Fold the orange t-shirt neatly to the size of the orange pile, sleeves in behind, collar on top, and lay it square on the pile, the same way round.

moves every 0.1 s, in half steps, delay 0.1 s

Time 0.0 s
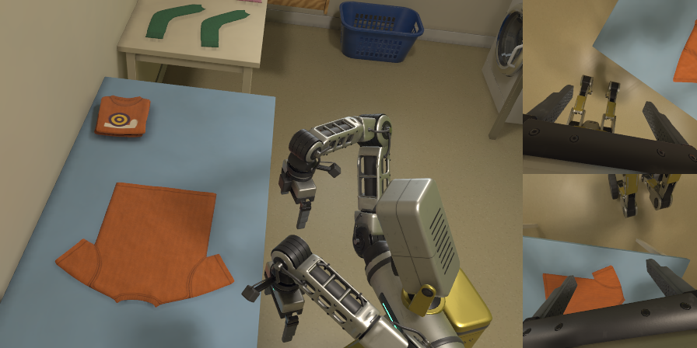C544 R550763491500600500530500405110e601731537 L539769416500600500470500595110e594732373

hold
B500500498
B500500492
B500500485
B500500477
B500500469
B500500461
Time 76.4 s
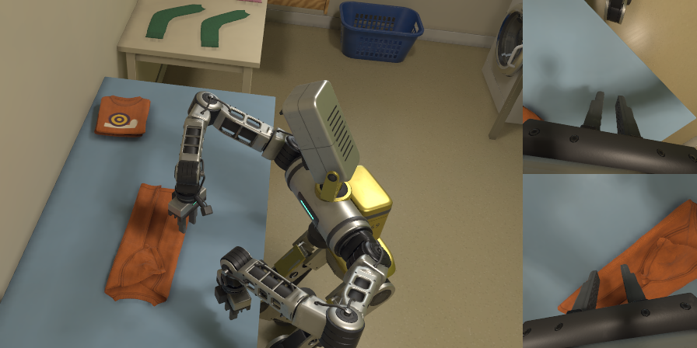C544 R482816512500600500446500416035e486763584 L519824448500600500546500411020e578763406

L500500500500500500500 B472498583
B472498584
L500500500 B472498585
R500500500 B471498585
B471498584
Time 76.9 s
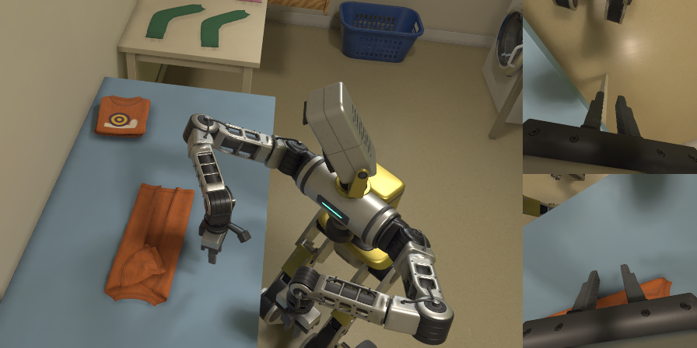C544 R505816487500600500475500403035e486763557 L560824438500600500572500430020e629763417

B472497582
B473497580
B474498578
B475499576
B476499573
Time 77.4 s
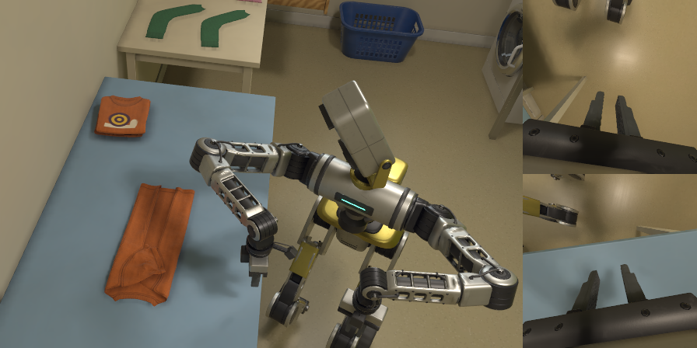C544 R533816472500600500505500400035e494763532 L600824442500600500589500455020e672763442

B477498569
B478498564
B480499559
B482499554
L498500499 B483499549
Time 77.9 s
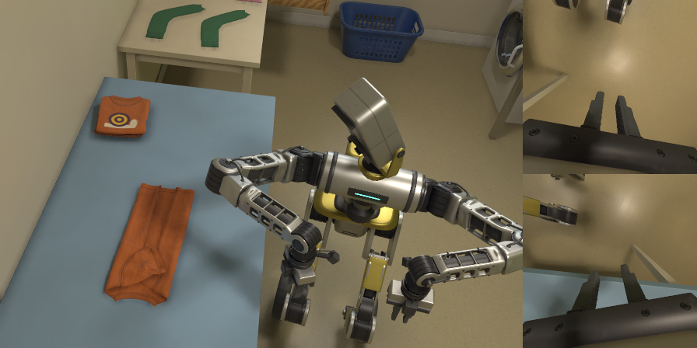C544 R559816466500600500531500405035e506763514 L632824454500600500598500479020e701763472

R497500501 L497500501 B485500544
B487500538
B490500531
B492500524
L498500499 B494500518
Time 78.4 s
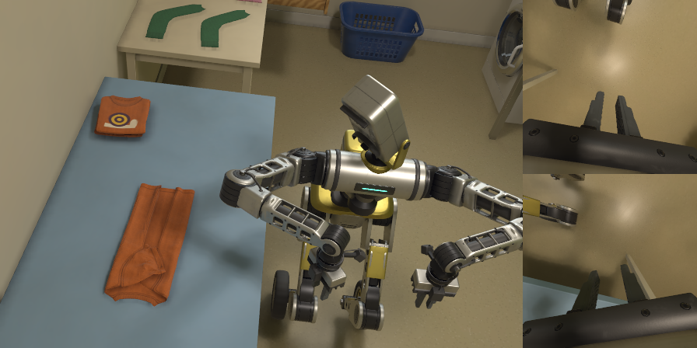C544 R575816465500600500545500411035e515763505 L649824465500600500600500495020e715763494

R497500501 L498500499 B496500512
R497500501
B495500501
B487500500
B476500500
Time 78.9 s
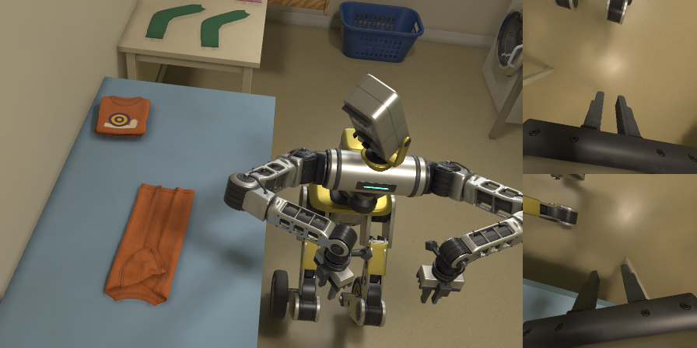C544 R579816466500600500549500413035e517763504 L653824468500600500600500499020e717763500

B466500499
B456500499
B449500500
B443500500
B438500500
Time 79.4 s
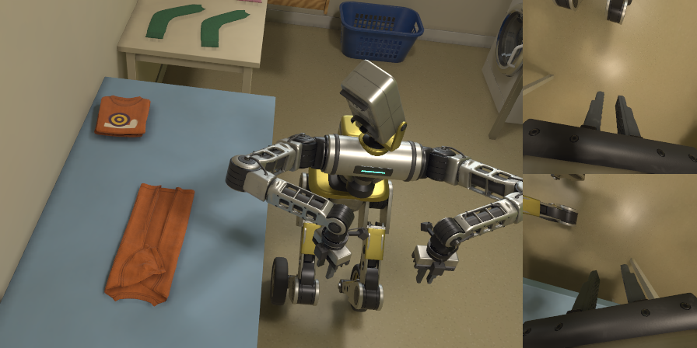C544 R579816486501600500548500413035e518763523 L653824488500600500600500499020e718763519

B434500500
B432500500
B432500499
B434500499
B437500500
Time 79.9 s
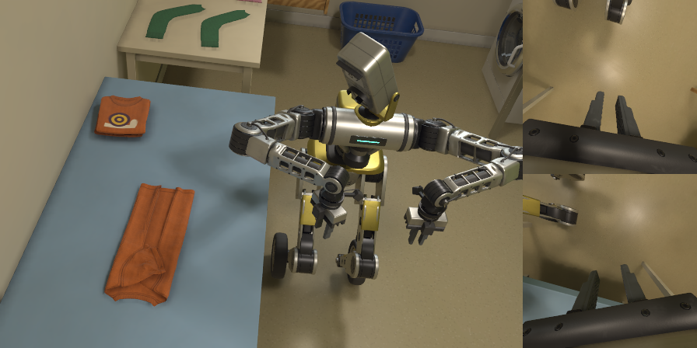C544 R580816522501600500548500412035e518763559 L654824524500600500600500499020e719763555

B441500500
B447500500
B455500500
B464500500
B473500500
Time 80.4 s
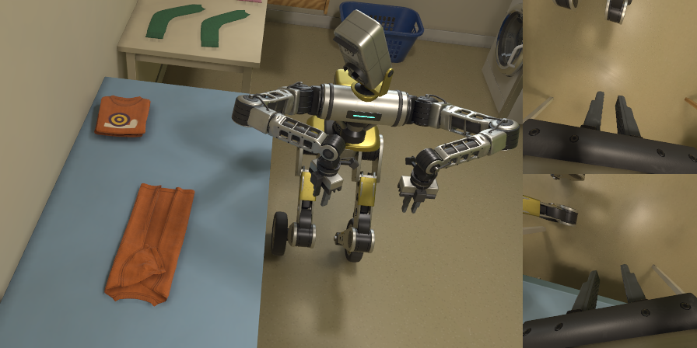C544 R581816552501600500548500412035e519763590 L655823555500600500600500499020e719763586

B482500500
hold
B500500496
B504500489
B507500480
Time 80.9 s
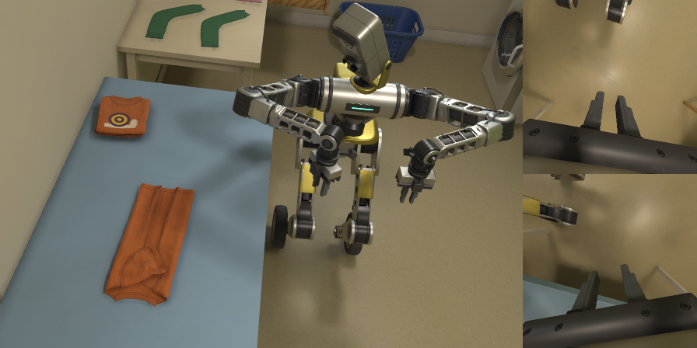C544 R581816561501600500548500412035e519763599 L655824562500600500600500498020e719763593

L498500499500502500500 B509500472
B512499464
R499500502 B514499456
B517499449
B519499443
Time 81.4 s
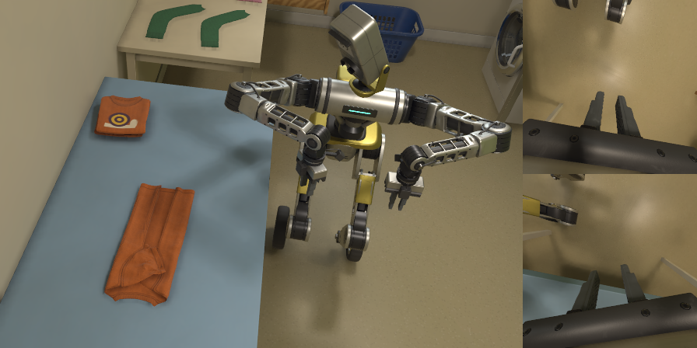C544 R569816560501600500538500407035e512763605 L642824553500600500599500486020e710763577

B521499437
L497500501 B522499432
B524498428
R497500501 B526498424
B527498421
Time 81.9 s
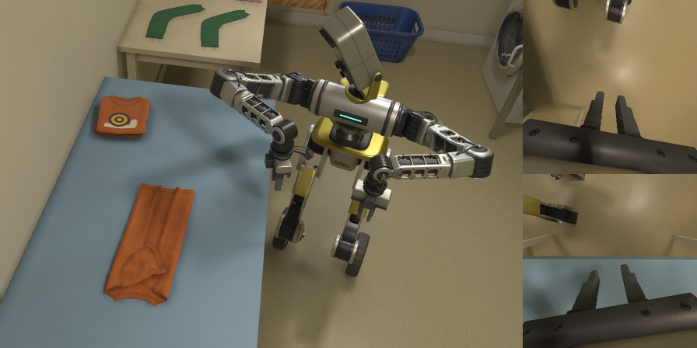C544 R544816565500600500514500401035e499763622 L613824540500600500593500462020e684763546

B527498419
B527498418
B527498417
B527498418
B527498420
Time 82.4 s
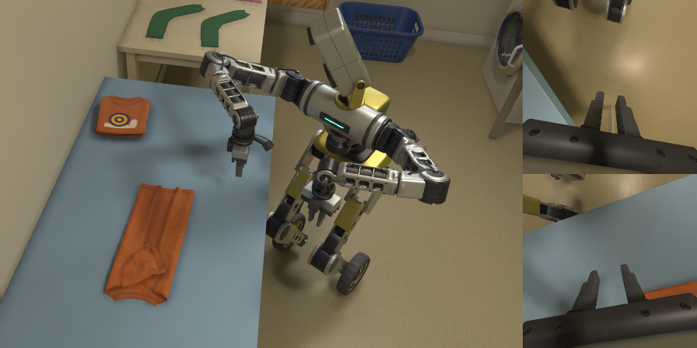C544 R514816578500600500483500401035e490763646 L573824534500600500577500436020e643763518

B526498423
B525498426
B523498430
B521499435
R501500498 B520499441
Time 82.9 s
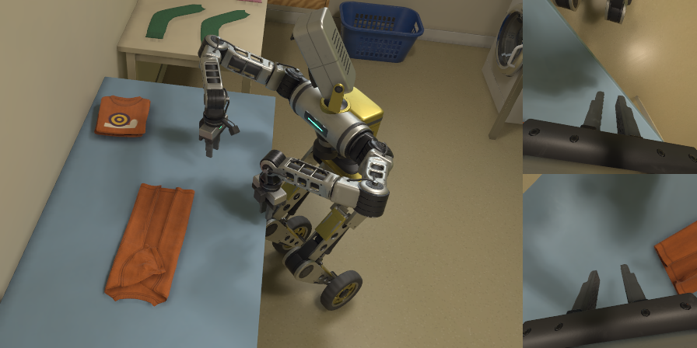C544 R492816599500600499456500410035e488763671 L536824539500600500555500417020e598763504

B518499447
L501500498 B515499454
B513500461
B510500469
B508500477
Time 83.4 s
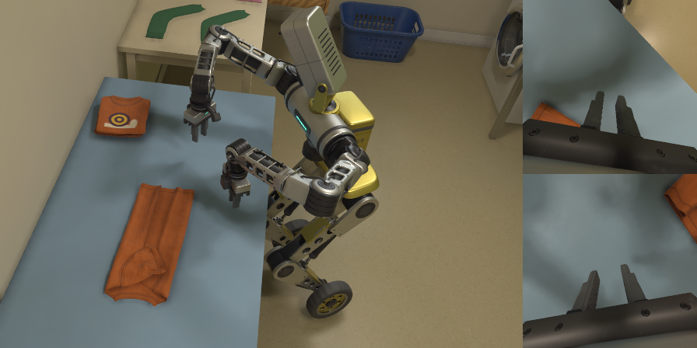C544 R481816615500600499440500420035e491763687 L513824548500600500538500408020e567763502

B505500485
R501500498 L501500498
B500500499
B500500499
B501500496
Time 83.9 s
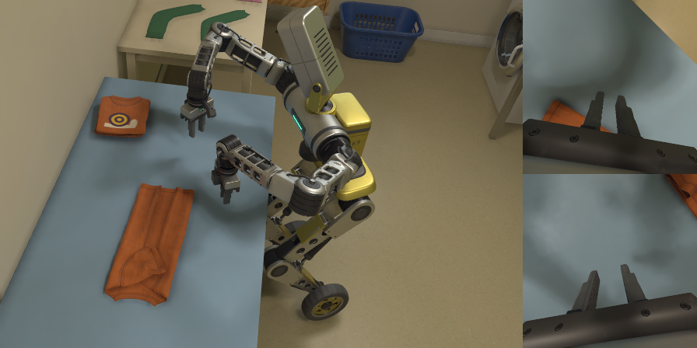C544 R479816619500600499436500423035e492763691 L507824551500600500534500406020e560763502

B502500494
B503500493
B503500492
B503500491
B504500490
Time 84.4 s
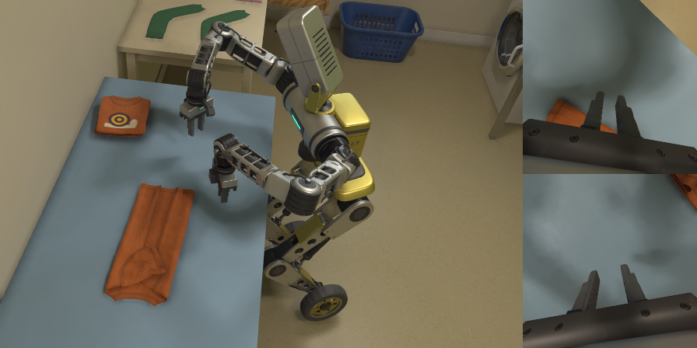C544 R478816621500600500434500425035e492763692 L505824553500600500532500405020e556763502

B504500488
B504500487
B505500486
B505500485
B505500484
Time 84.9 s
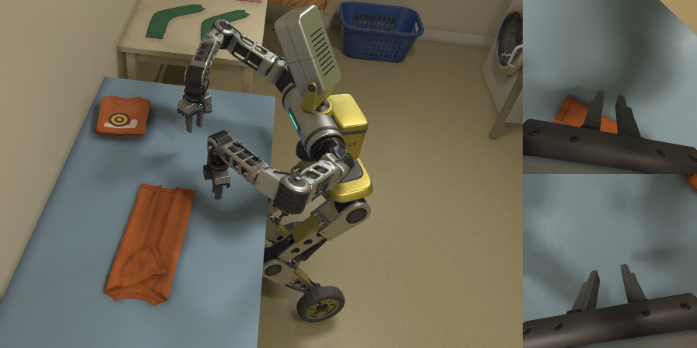C544 R476816626500600499431500428035e494763696 L500824556500600500527500404020e549763503

B505500484
B506500483
B506500483
B506500483
B506500482
